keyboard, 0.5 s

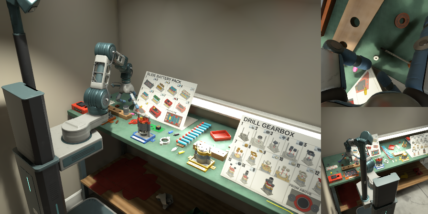R -224 738 1675, 0 100 -1, 75 0 66, 22, tips 0 -21 127, 124 0 138, 0 20 127, -124 0 138. Base. Camera 791, 1 41 91, 100 -1 0

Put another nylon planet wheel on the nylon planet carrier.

> d2 f1 w1 x1
